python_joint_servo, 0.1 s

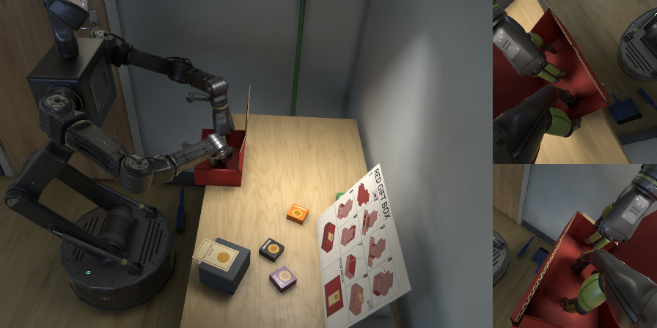R joints 74 33 -90 83 104 -50 -47, 495 -59 797, 0 1 -100, 8 100 1, 60, tips 16 6 124, 23 82 125, 6 81 125, -10 41 65, -21 39 59. L joints 60 19 -59 87 55 -99 -29, 497 96 837, 6 55 -84, -16 83 53, 25, tips 15 -42 122, 23 -80 126, 6 -83 125, -10 -43 56, -22 -42 51. Torso joints 367. Base. Camera 641 -1244 1888, -2 74 -67, 100 5 2
right.servo_j([1.291, 0.584, -1.578, 1.452, 1.824, -0.875, -0.815])
right.gripper.move(0.060)
right.move_thumb(0.016, 0.006, 0.124)
right.move_index(0.023, 0.082, 0.125)
right.move_middle(0.006, 0.081, 0.125)
right.move_ring(-0.010, 0.041, 0.065)
right.move_little(-0.021, 0.039, 0.059)
left.servo_j([1.056, 0.324, -1.031, 1.521, 0.959, -1.729, -0.511])
left.gripper.move(0.025)
left.move_thumb(0.015, -0.042, 0.122)
left.move_index(0.023, -0.080, 0.126)
left.move_middle(0.006, -0.083, 0.125)
left.move_ring(-0.010, -0.043, 0.056)
left.move_little(-0.022, -0.042, 0.051)
torso.move(0.367)
base.move(0.000, 0.000, 0.000)

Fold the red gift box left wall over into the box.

right.servo_j([1.267, 0.583, -1.577, 1.439, 1.832, -0.866, -0.844])
right.gripper.move(0.057)
right.move_thumb(0.015, 0.011, 0.124)
right.move_middle(0.006, 0.083, 0.126)
left.servo_j([1.050, 0.333, -1.020, 1.526, 0.971, -1.720, -0.515])
left.gripper.move(0.008)
left.move_thumb(0.018, -0.064, 0.111)
left.move_index(0.023, -0.074, 0.125)
left.move_middle(0.005, -0.067, 0.122)
left.move_little(-0.021, -0.042, 0.051)
